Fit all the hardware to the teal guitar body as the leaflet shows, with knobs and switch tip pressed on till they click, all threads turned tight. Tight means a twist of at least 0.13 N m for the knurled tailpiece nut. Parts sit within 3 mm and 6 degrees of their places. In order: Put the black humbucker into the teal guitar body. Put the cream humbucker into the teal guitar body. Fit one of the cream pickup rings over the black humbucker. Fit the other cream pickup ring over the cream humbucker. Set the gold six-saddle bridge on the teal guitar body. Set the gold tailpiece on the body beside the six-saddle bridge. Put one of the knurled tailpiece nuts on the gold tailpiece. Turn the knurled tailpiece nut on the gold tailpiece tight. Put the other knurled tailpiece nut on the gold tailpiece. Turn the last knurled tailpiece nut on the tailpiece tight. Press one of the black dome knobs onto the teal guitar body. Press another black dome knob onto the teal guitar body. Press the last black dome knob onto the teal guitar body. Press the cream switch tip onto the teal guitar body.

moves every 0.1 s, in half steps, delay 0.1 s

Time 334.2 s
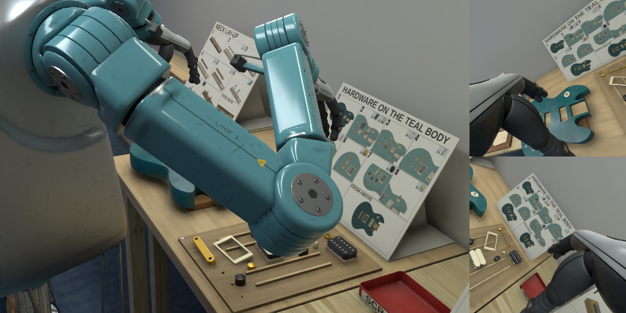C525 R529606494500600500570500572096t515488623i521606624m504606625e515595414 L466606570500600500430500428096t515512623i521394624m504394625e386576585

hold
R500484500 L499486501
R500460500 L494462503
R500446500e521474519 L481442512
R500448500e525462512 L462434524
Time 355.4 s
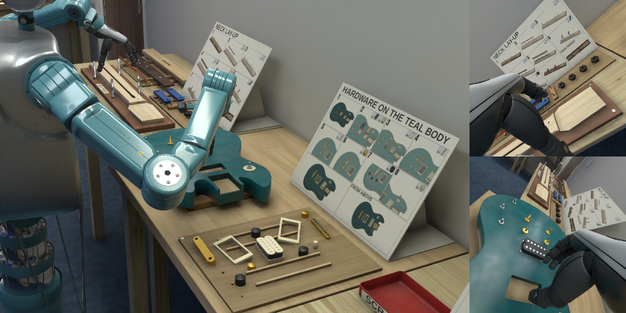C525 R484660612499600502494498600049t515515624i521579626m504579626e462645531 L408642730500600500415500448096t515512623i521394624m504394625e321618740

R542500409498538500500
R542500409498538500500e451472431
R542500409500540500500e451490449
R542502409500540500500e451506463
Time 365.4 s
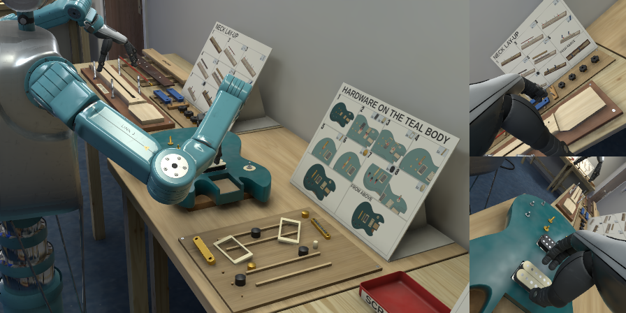C525 R485665613502600499457502590045t515517624i521576625m504576625e466644537 L408642730500600500415500448096t515512623i521394624m504394625e321618740

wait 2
R500500500
Rt500497501i499505502m500496498
Rt500488502i497514502m500480487
Rt500479500i495521500m501472471
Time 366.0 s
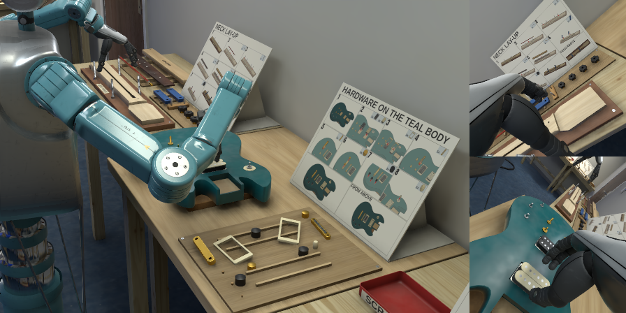C525 R485665613502600498457502590047t515515625i521579626m504574624e466644537 L408642730500600500415500448096t515512623i521394624m504394625e321618740

Rt500476498i495521498m502473458
Rt501482497i497516497m502487464
Rt500490498m501497482
Rm500498493
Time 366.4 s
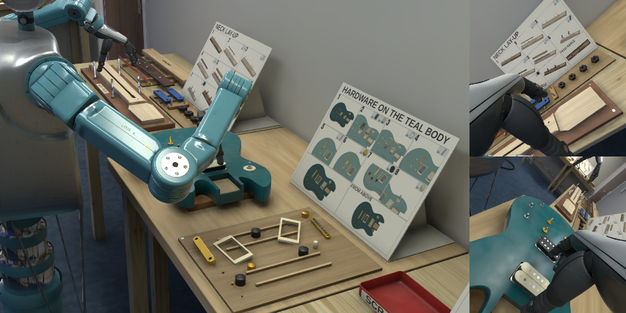C525 R485665613502600498457502590069t515490624i516604624m506544579e466644537 L408642730500600500415500448096t515512623i521394624m504394625e321618740

Rm500499496
R500498498t500502501i499497501m500499497
R504482494500506500500t500508501i499492501
R513466487502516502500t500511501i499488501
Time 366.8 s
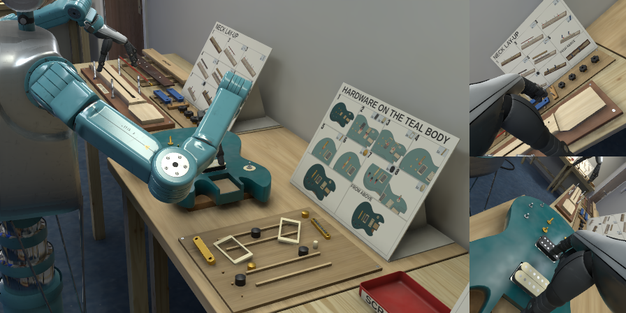C525 R485664613502600498458502591070t515489623i515604624m506543575e467643536 L408642730500600500415500448096t515512623i521394624m504394625e321618740

R532472464502536502500t500513501i500488500
R550490441502556504500t500510501i500488492
R559500428502568504500i500489487
R561500426500570506500t500501497i500496492
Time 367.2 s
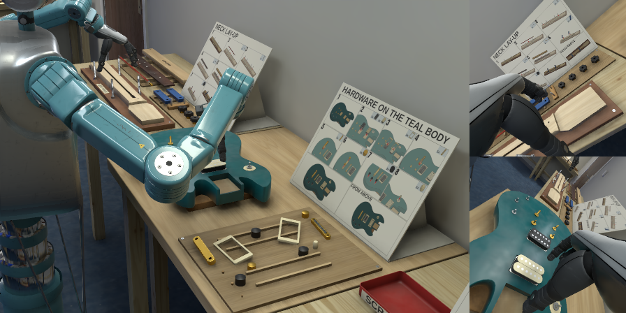C525 R492660604499600500488500599046t515503626i515586621m506543575e462638524 L408642730500600500415500448096t515512623i521394624m504394625e321618740

R563500426500570506500t500504493i500498494
R563500428500570504500t500508487e466464444
R561500428498570504500t501507497i501496498m500500499e469466452
R561500426498572506500t500498502i500500499e473468462
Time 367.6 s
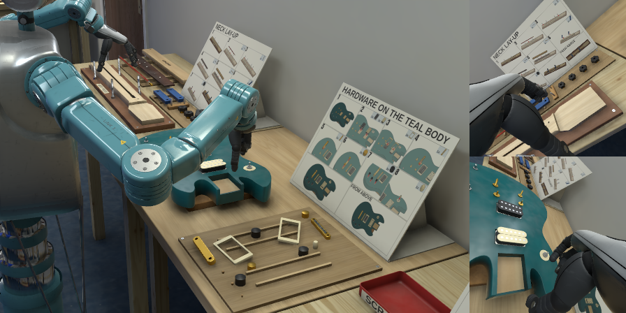C525 R505660588495600502539500592038t515510617i515581613m506543575e454631512 L408642730500600500415500448096t515512623i521394624m504394625e321618740

R563500426496572506500t500500498e480466469
R563500428496570506500t500502497i500499500e489472481
R561504428496570506500t500508495i501494499m500500498e495482490
R559512428494570506500t499501496i500500501m500500501
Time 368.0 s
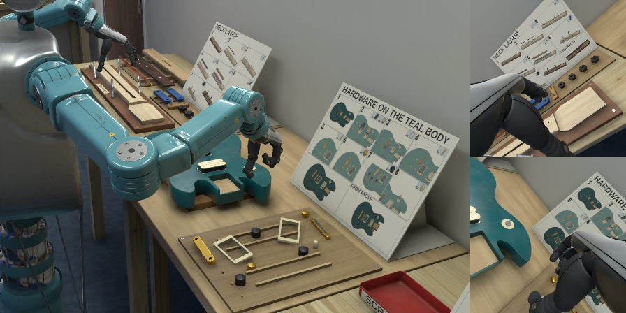C525 R518660572491600504580505560036t516511616i515580612m506543574e451625507 L408642730500600500415500448096t515512623i521394624m504394625e321618740

R556528432492570507500t500502499i500499500m500501500
R550546441492570507500t499497498i499504501m500500501
R537560459494564506500t500498498
R522568476494556506500
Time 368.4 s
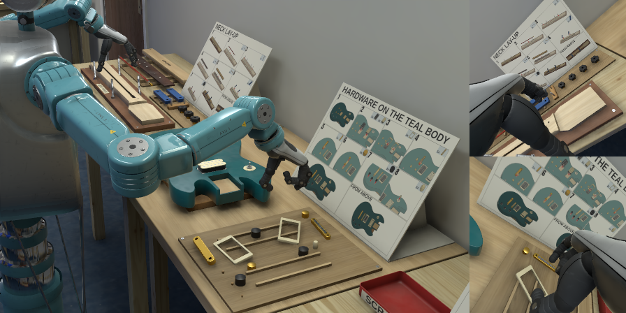C525 R529667558488599505599511513034t515513613i515580613m506544574e453627509 L408642730500600500415500448096t515512623i521394624m504394625e321618740

R509562489494540504500
R502548498494524502500
R498528502496512500500
R498510502
